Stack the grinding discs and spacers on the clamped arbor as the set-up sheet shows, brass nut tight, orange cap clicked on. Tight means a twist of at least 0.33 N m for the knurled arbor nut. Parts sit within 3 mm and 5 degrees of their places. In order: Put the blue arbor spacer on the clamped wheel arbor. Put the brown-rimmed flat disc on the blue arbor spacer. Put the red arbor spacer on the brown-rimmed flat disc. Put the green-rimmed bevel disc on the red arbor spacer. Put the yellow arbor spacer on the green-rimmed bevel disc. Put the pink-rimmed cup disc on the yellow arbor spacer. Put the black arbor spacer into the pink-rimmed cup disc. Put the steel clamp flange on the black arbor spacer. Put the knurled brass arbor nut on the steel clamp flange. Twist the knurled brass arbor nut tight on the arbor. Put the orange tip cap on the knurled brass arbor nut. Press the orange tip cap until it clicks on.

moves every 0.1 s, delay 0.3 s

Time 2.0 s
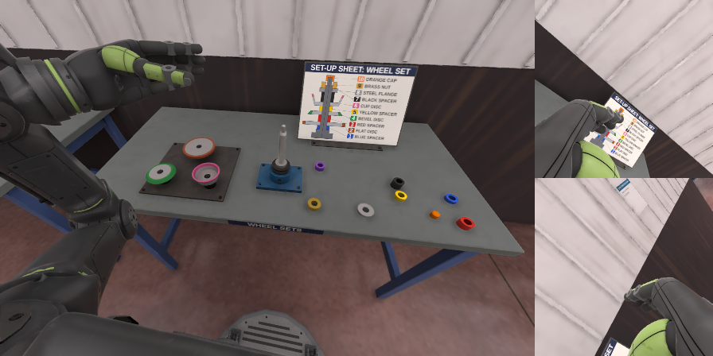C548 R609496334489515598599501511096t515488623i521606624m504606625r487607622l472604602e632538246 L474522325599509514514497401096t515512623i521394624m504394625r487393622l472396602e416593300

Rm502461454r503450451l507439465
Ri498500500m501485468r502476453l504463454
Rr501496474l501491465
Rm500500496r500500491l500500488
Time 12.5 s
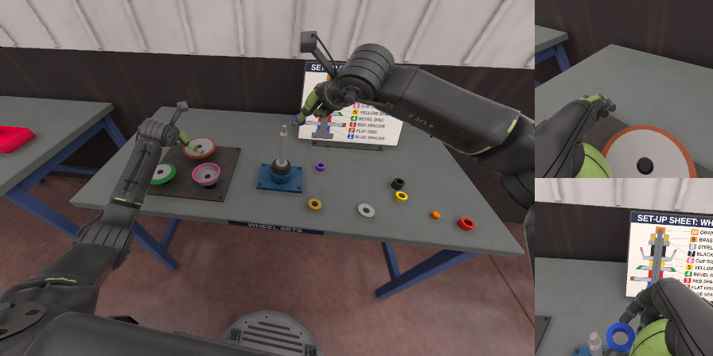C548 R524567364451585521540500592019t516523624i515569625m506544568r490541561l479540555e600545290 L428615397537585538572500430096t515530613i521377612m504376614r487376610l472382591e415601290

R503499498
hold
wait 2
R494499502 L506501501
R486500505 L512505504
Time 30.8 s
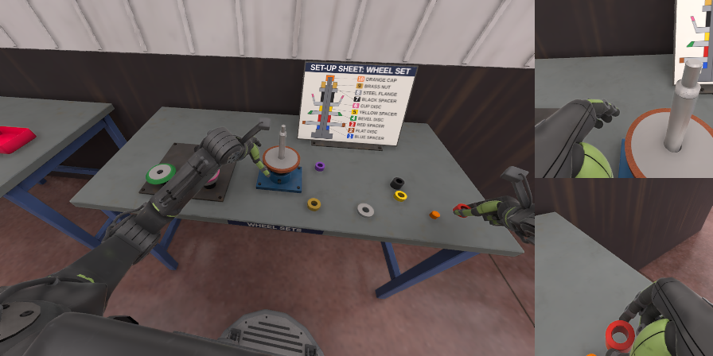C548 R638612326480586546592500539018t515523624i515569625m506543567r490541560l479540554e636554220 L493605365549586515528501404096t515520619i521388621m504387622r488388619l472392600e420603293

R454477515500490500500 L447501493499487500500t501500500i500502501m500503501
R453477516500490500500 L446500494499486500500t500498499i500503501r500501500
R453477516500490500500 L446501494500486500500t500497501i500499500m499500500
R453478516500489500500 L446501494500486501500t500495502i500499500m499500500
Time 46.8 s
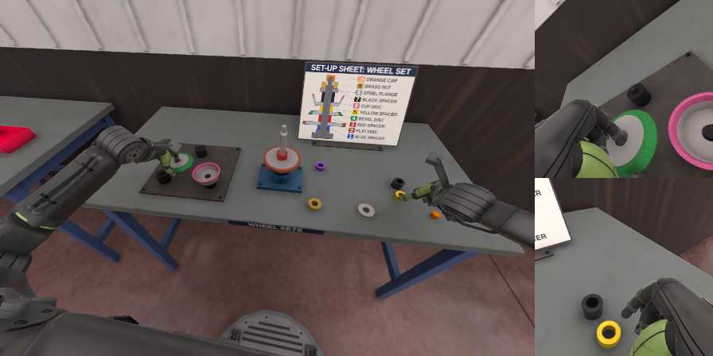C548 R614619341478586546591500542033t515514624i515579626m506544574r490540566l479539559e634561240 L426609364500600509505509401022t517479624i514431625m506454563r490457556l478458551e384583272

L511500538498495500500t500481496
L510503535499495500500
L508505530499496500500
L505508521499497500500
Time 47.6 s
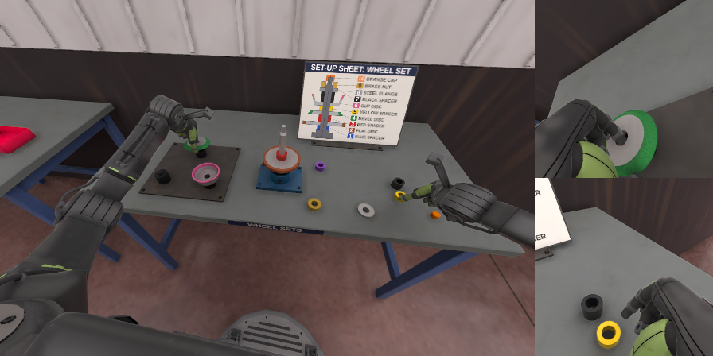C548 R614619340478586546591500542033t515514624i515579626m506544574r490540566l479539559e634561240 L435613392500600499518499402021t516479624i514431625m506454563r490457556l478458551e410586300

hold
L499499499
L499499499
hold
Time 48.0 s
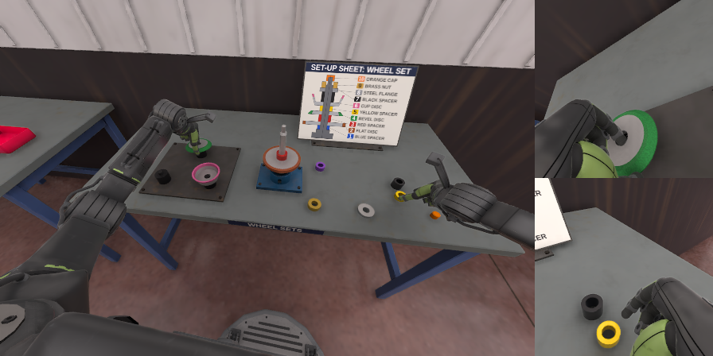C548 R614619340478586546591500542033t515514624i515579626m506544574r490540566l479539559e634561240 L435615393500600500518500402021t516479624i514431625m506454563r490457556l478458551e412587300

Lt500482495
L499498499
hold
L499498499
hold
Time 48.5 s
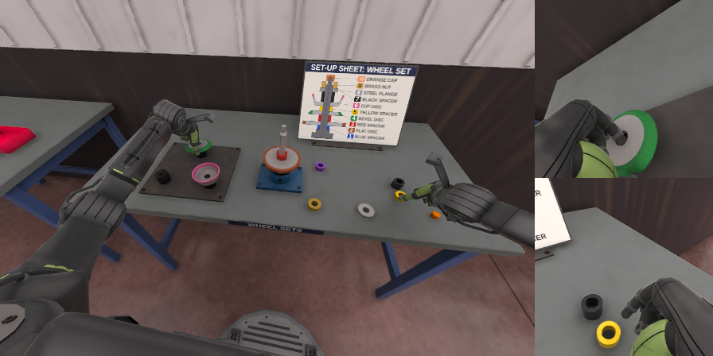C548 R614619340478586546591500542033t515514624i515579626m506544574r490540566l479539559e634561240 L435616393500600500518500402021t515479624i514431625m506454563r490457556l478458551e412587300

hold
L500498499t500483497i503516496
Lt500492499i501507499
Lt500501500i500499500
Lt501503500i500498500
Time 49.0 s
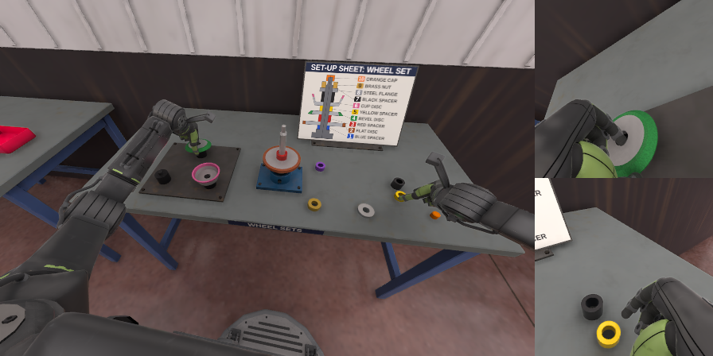C548 R614619340478586546591500542033t515514624i515579626m506544574r490540566l479539559e634561240 L435616393500600500518500402021t515479624i514431625m506454563r490457556l478458551e411587300

Lt501504500i500496500
L500499499t500503500i500495500m500501503r500501502l500501501
Lt500501500m500502507r500504504l501503503
Lt500504500i500494500m500502507r500501505l501502505
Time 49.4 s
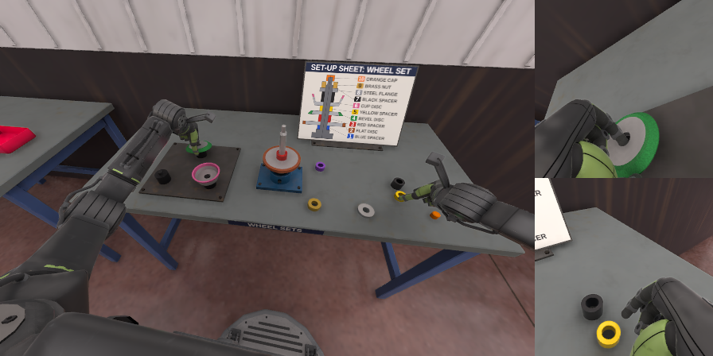C548 R614619340478586546591500542033t515514624i515579626m506544574r490540566l479539559e634561240 L435615393500600500518500402023t515480624i515429625m506454563r490457556l478458551e411587300

L500497499500499499500t500516500i500483500m500501507r500501503
L499493499501497498500t500524500i500476500m500500505r500499504l500500502
L497492499503493495500t501524499i501479499r500499503l500499503
L495494499504490493500i501486498r500499503
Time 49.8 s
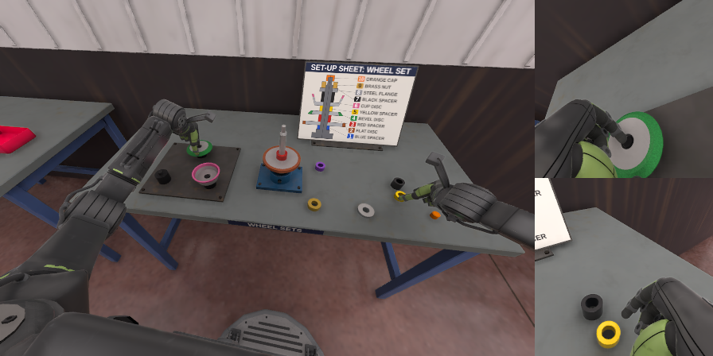C548 R614619340478586546591500542033t515514624i515579626m506544574r490540566l479539559e634561240 L435615393500600500518500402028t515483624i515424625m506457569r490460559l479461554e412587300

L495496499505488491500m500500501r500500502l500500503
L494498500505487490500t500502499
L494499500505487490500r500501501
L494499500506487490500
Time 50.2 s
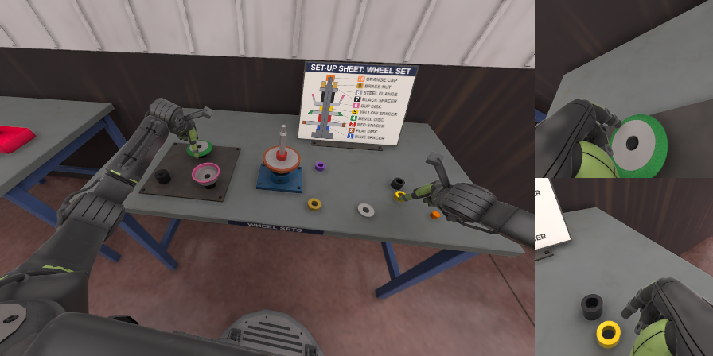C548 R614619340478586546591500542033t515514624i515579626m506544574r490540566l479539559e634561240 L434613394508600505530503405070t516511623i515396624m506457573r490458564l478460558e410589299

L494500499506487490500r500501501
L494500499505487490500
L494500500505487490500
L494501500505487490500e499507494
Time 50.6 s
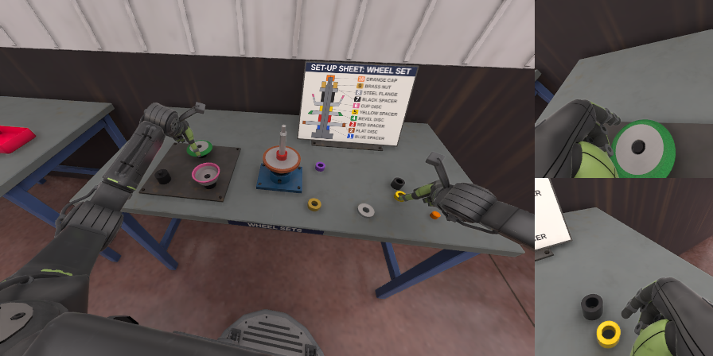C548 R614619340478586546591500542033t515514624i515579626m506544574r490540566l479539559e634561240 L432613394520597515546504411071t516512623i515394624m506457574r490459565l478461559e410591296

L495502500504489491500
L495500500504491493500
L497500499503493495500
L498500499502496497500
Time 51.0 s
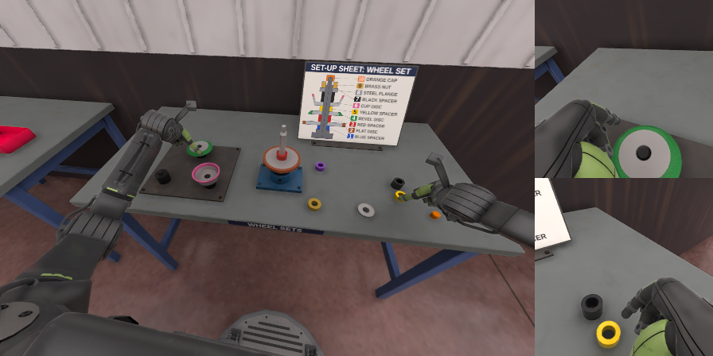C548 R614619340478586546591500542033t515514624i515579626m506544574r490540566l479539559e634561240 L430613395530592527563502423072t516512623i515394624m506457574r490460566l478461559e409595293

hold
hold
L499499499
hold
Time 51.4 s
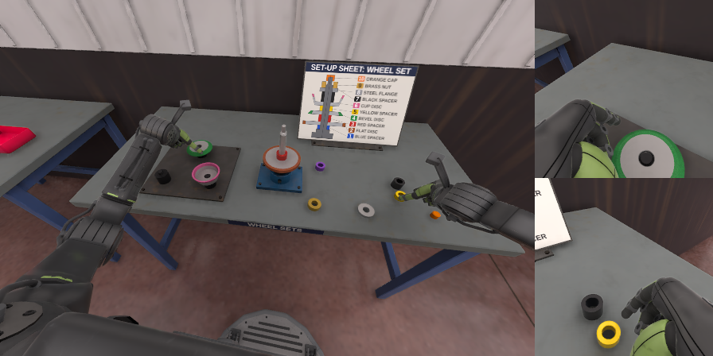C548 R614619340478586546591500542033t515514624i515579626m506544574r490540566l479539559e634561240 L429613395534587535571500430072t516512623i515394624m506457574r490460566l478461559e410597291

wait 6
L501504500
L502509501
L504515502
L505518504
L507515507
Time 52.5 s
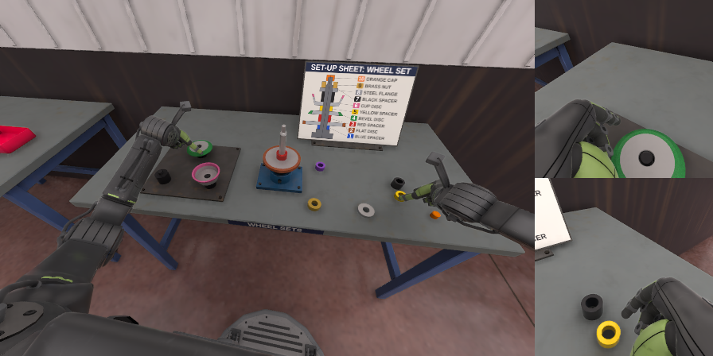C548 R614619340478586546591500542033t515514624i515579626m506544574r490540566l479539559e634561240 L429616396534588534571500430072t516512623i515394624m506457574r490460566l478461559e410598291

L508507508
L506503506
L504503503
hold
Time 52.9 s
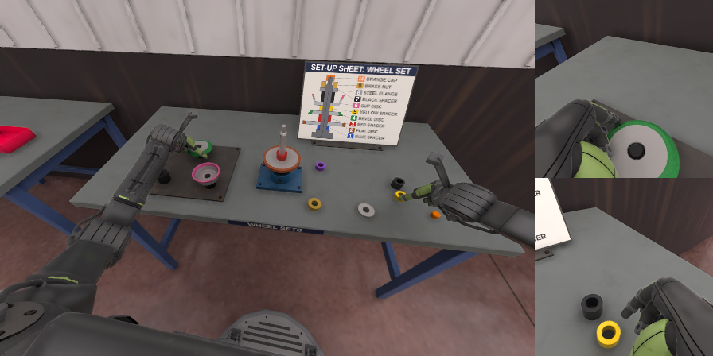C548 R614619340478586546591500542033t515514624i515579626m506544574r490540566l479539559e634561240 L432622399534587534571500430072t516512623i515394624m506457574r490460566l478461559e414599292

hold
hold
hold
hold
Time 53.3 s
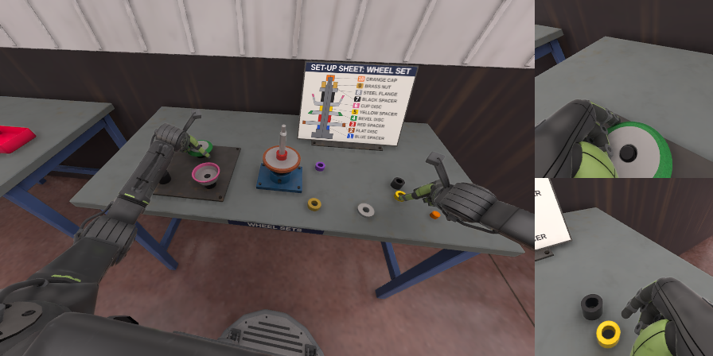C548 R614619341478586546591500542033t515514624i515579626m506544574r490540566l479539559e634561240 L433622400534587535571500430072t516512623i515394624m506457574r490460566l478461559e415599293

Lr500500501
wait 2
Lt500496502i500502501
Lt500489502i500511502
Lt500494502
Lt500492502i500502501r500500499
Lt500485503i500506502m500500498r500500498l501500498
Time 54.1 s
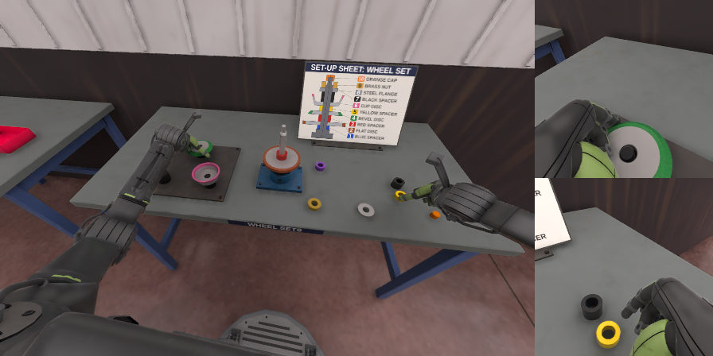C548 R614619341478586546591500542033t515514624i515579626m506544574r490540566l479539559e634561240 L433622400534588535571501430071t515512623i515395624m506457574r490460566l478461559e415599293

Lt500477504i500514504m500500497r500500497
Li500518504m500500497r500500497l501499497
Lm500500497r500500497
Lm500500497r500500497l500500498
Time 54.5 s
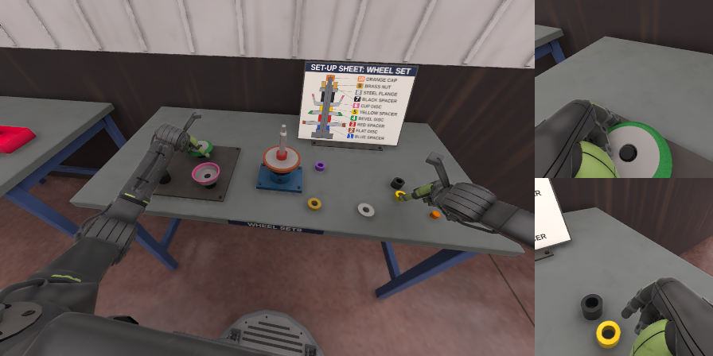C548 R614619341478586546591500542033t515514624i515579626m506544574r490540566l479539559e634561240 L433622400534587535571500430068t515509624i516396624m506457573r490460565l479461558e415599293

Lt501479503m500500497r500500497l500500498
hold
L499501499m500500497r500500497l500499498
hold
L499500500m500500497r500499497l500499498
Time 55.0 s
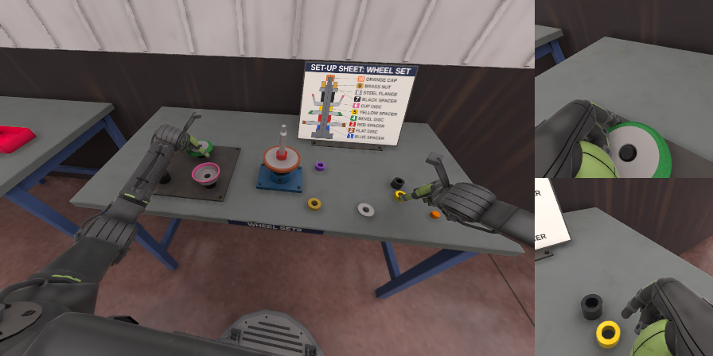C548 R614619341478586546591500542033t515514624i515579626m506544574r490540566l479539559e634561240 L433622400534587535571500430067t515509624i516397625m506456568r490460560l479460554e415599293

L499499500
L500498499m500499498l500499498
L500497499t502480503m500499498r499499499
L499496499
L499495500
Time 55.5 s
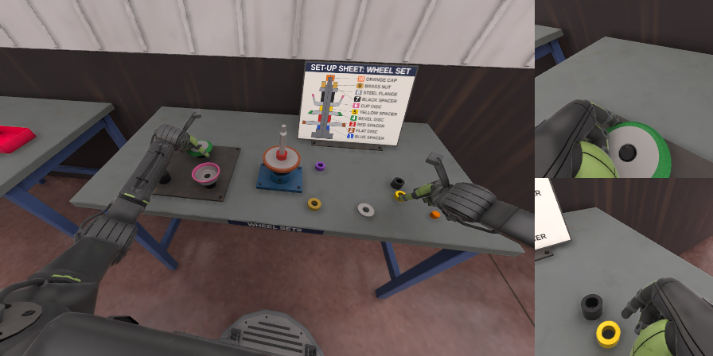C548 R614619341478586546591500542033t515514624i515579626m506544574r490540566l479539559e634561240 L433622400534588535571500430067t515508624i515397625m506456565r490459557l478459552e415599293

L499496500i500518504r500498499
hold
hold
hold
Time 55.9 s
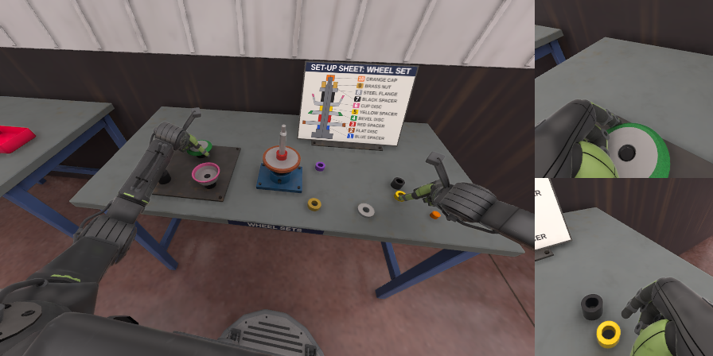C548 R614619341478586546591500542033t515514624i515579626m506544574r490540566l479539559e634561240 L433621400534587535571500430066t515507624i515398625m506455563r490458556l478458551e415599293

L499499499500499501500t501480503i500514503
L499500499500499502500
L500500499501500504500
L500499499502500505500
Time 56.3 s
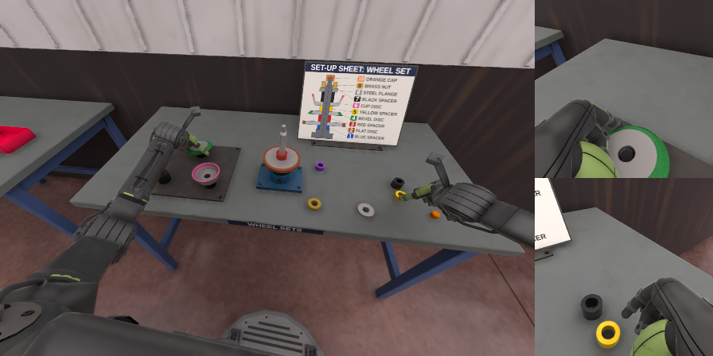C548 R614619341478586546591500542033t515514624i515579626m506544574r490540566l479539559e634561240 L433620400534587535571501430063t516507624i516402626m506455563r490457555l478458551e415599294

L499499499502500504500
hold
L498500500500500501500t500482502
hold
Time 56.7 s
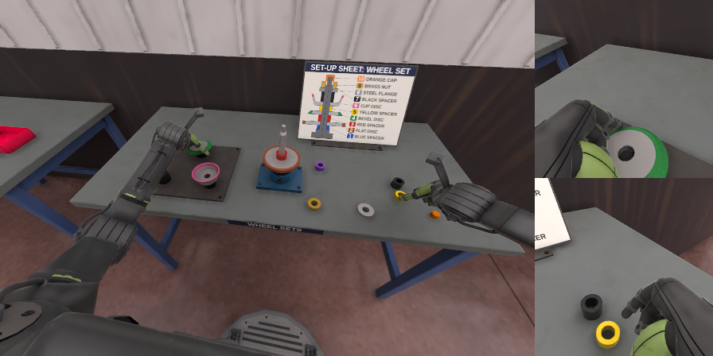C548 R614619341478586546591500542033t515514624i515579626m506544574r490540566l479539559e633561241 L433619400528588537571507430060t516505625i515404627m506455563r490457555l478458551e415599293

hold
Lt500487502i500507501
Lt500496501i500502501
Lt500501500i500499500
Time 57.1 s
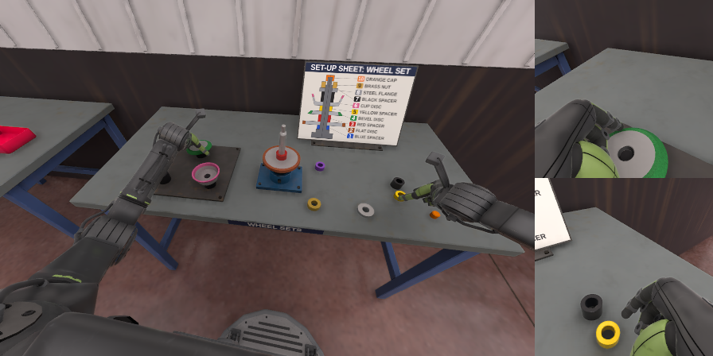C548 R614619341478586546591500542033t515514624i515579626m506544574r490540566l479539559e633561241 L434619400527589538571508430059t516504625i515404627m506455563r490457555l478458551e415599293

Lt500502500i500496499
Lt500502500
hold
hold
Li500498499
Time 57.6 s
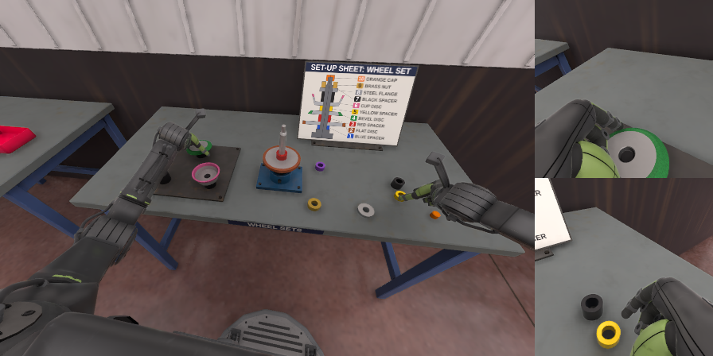C548 R614619341478586546591500542033t515514624i515579626m506544574r490540566l479539559e634561240 L433619400527589537571508430065t516509624i516403626m506455563r490457555l478458551e415599293

Li500497499
hold
hold
Li499496499
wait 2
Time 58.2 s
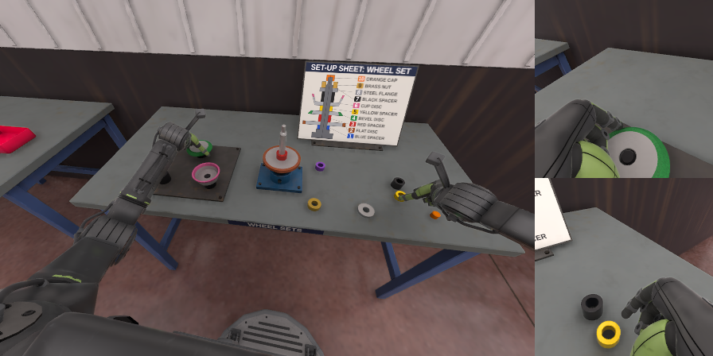C548 R614619340478586546591500542033t515514624i515579626m506544574r490540566l479539559e634561240 L433619400527589537571508430066t516509624i516402626m506455563r490457555l478458551e415599293

Li501500500
Li501501500
hold
hold
hold
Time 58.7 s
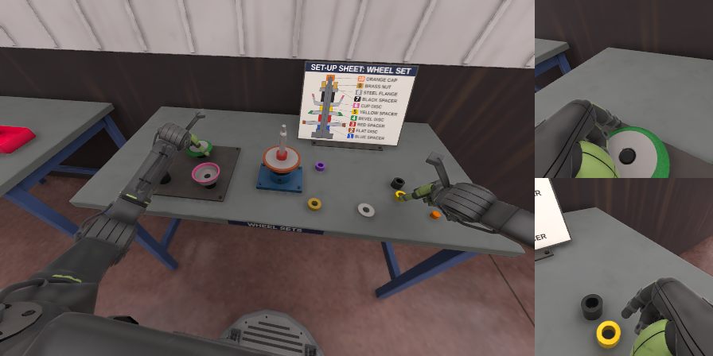C548 R614619340478586546591500542033t515514624i515579626m506544574r490540566l479539559e634561240 L433619400527589537571508430067t516509624i515399625m506455563r490457555l478458551e415599293

Lt500502500i500498500m500501504r500501502l500501501
Lt499503499i499497499m500500506r500502506l501502505
Li499496499m500500507r500502504l500502504
Lm500500506r500503504l501502504
Lm500501505r500502504l501502503
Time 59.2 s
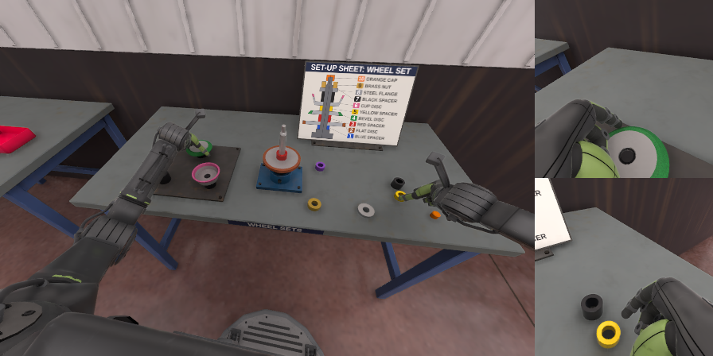C548 R614619340478586546591500542033t515514624i515579626m506544574r490540566l479539559e634561240 L433619400527589537571508430067t516510624i516399625m506456564r490457556l478458551e415599293

Li500499500l501501503
Lm500500502
Lr500500502l500500501
Ll500500501
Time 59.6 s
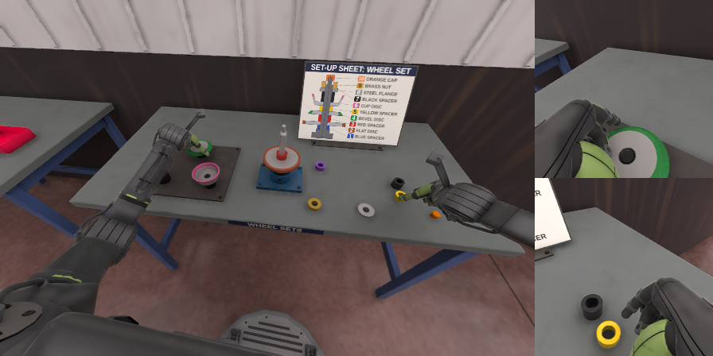C548 R614619340478586546591500542033t515514624i515579626m506544574r490540566l479539559e634561240 L433619400527589537571508430071t515512623i515395624m506457573r490461563l479462557e415599293

Lr500499501
Lr500499501l500499501
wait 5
L500495499
L499491499
L498488499501500498500
L497487499503500496500
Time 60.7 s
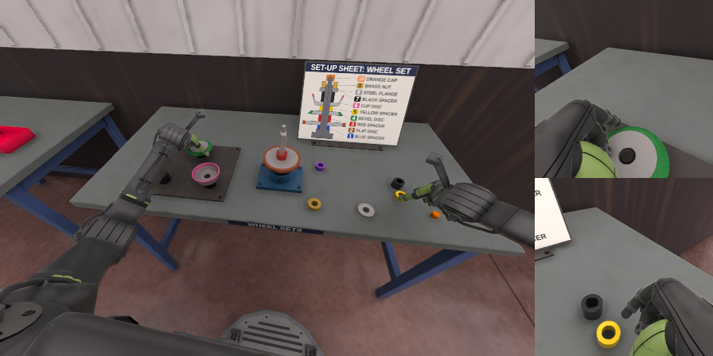C548 R614619340478586546591500542033t515514624i515579626m506544574r490540566l479539559e634561240 L433619400527589537571508430071t515512623i515396624m506456574r490460566l478461559e415599293

L495490499503500495500
L495495500
L497498500
hold
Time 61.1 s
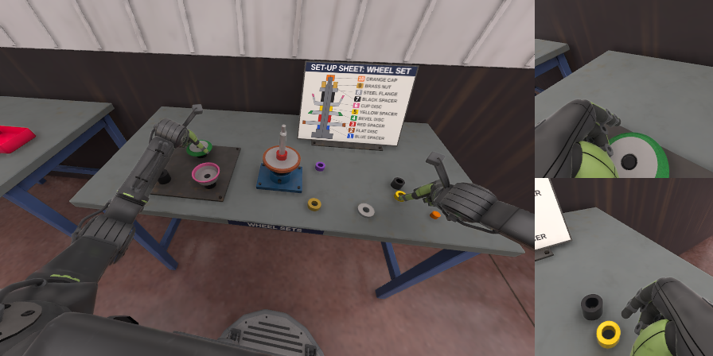C548 R614619340478586546591500542033t515514624i515579626m506544574r490540566l479539559e634561240 L433615400529587539571507430071t515512623i515396624m506456574r490460566l478461559e414599293

hold
hold
hold
hold
Lt500501500i500498499
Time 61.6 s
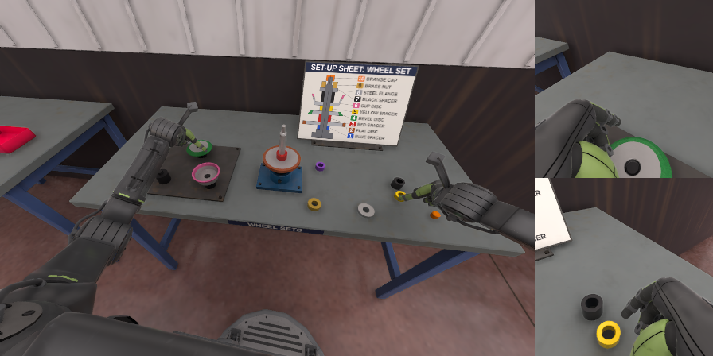C548 R614619340478586546591500542033t515514624i515579626m506544574r490540566l479539559e634561240 L432614400532586540571506430071t515512623i515396624m506456574r490460566l478461559e413598293

Lt500505498i501493497m499498507r500500503
Lt498512494i503484492m498485527r499498517l501502508
Lt500519488i505478487m498447540r496469545l498490534
Lt503518486i505479485m498424527r494429542l494452544
Lt503513489i503487489m500430505r496414517l490416515
Lt500506494i502493493r501439494l491428492
Ll498464482
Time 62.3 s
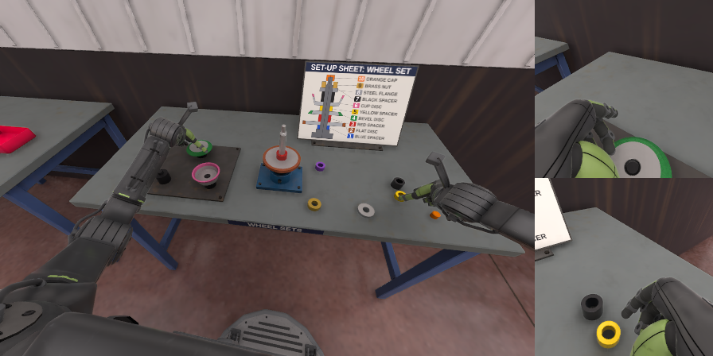C548 R614619340478586546591500542033t515514624i515579626m506544574r490540566l479539559e634561240 L432614400532586540571506430096t514528615i519380617m504425612r488447601l479459583e413599293

Lm500496498r502493495l500490491
L500500500t499495505i500506505m500504504r501504504l503501502
L502505502t500490508i500506505r500505504l502502502
L504510504t500492507i500506505m500505505l502504504
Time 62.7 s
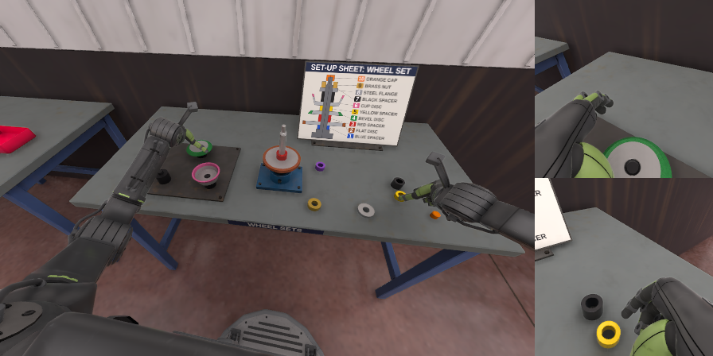C548 R614619340478586546591500542033t515514624i515579626m506544574r490540566l479539559e634561240 L432614400532586540571506430096t515537606i521370607m504371609r487371606l469379588e413599293

L505516505t500497502i500505504m500505504r500505504l501503503
L504517504i500504503m500505503
L502514502t500499500l500501501e502502499
L500509500501500499500t500498501m500502501e499500499
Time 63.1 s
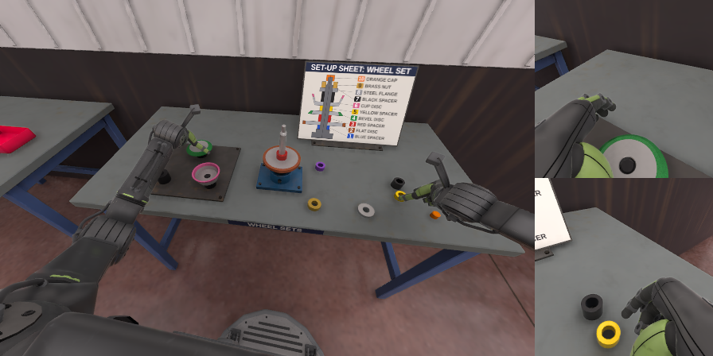C548 R614619340478586546591500542033t515514624i515579626m506544574r490540566l479539559e634561240 L433617401532586540571506430096t515528614i521376612m504375613r487375609l471381591e415599293

Lt500501500i500501501
L500501499500500500500t500503498
Lt500501500
L500499499t500493504i500504502m500502501
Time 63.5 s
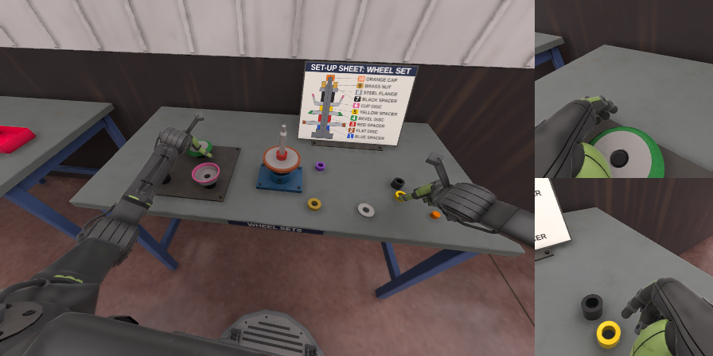C548 R614619340478586546591500542033t515514624i515579626m506544574r490540566l479539559e634561240 L434623403532585541571506430096t515527614i521380615m504380616r488379613l472383592e416600293

Lt500496503i500508505m500506505r500507505l500505505
L499499499t500490505i500510506m500510507r500511507l500510508
Lt500491505i500511507m500511507r500512508l500511508
Lt500491505i500511505m500512504r500512505l501511507
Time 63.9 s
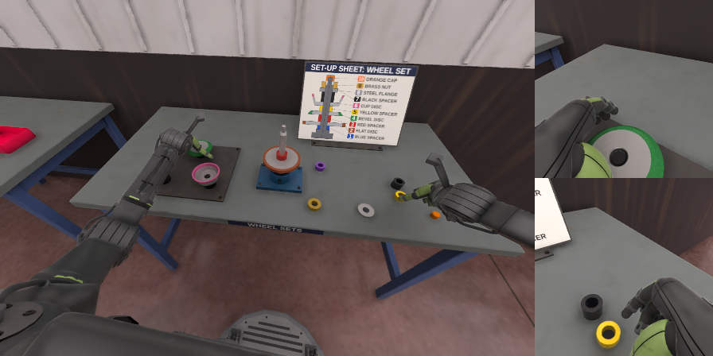C548 R614619340478586546591500542033t515514624i515579626m506544574r490540566l479539559e634561240 L434623403532586540571506430096t515524616i521384618m504382618r488380614l471384593e416600293

Lt500494503i500512503m500512502r500512502l500511506
Lt500503499i500512502m500511501r500512501l500510505
Lt500509495i500510500m500513501r500512500l500505502
Lt500498500i500498500m500500501r500504500l500498499
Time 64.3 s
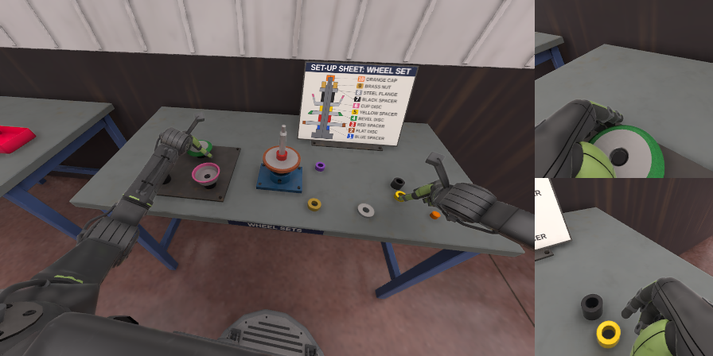C548 R614619340478586546591500542033t515514624i515579626m506544574r490540566l479539559e634561240 L434623403532586540571506430096t515517621i521397625m504395624r488394621l473399604e416600293

Lt500486504i500499501m500498500
Lt500475508i500505501m500501500r500501500l499497499
Lt500479506
L498500499t500483504i499509501
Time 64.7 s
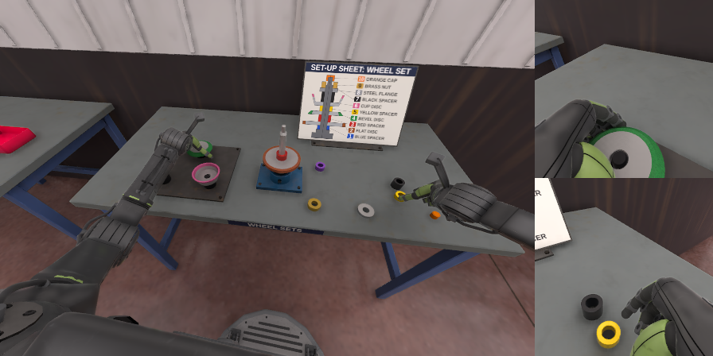C548 R614619340478586546591500542033t515514624i515579626m506544574r490540566l479539559e634561240 L434624403532586540571506430096t515519620i521403626m504404626r488406622l473407608e416600293

Lt499485503
Lm500501500
Lt498486503i499510502
hold
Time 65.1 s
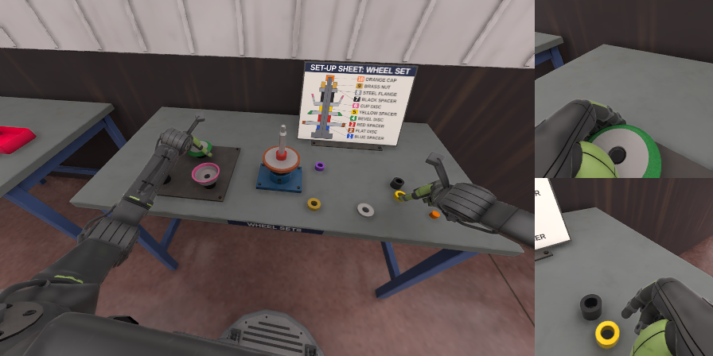C548 R614619341478586546591500542033t515514624i515579626m506544574r490540566l479539559e633561240 L434623403532586541571506430090t516510624i521403626m504406626r488407622l472405607e416600293

hold
hold
L497500500
L497499500
L497497500
L497495500
L497494500
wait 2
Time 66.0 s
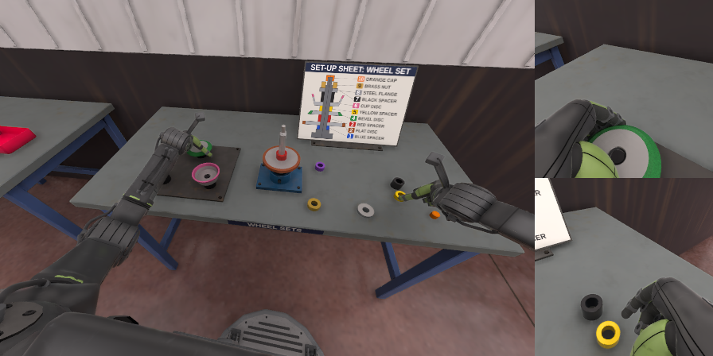C548 R614619341478586546591500542033t515514624i515579626m506544574r490540566l479539559e633561240 L434623402532586540571506430091t515511623i521403626m504407626r488407622l472405607e416600293

hold
L498497499
L500496499
L502496499t499487503i500510501
L503496498
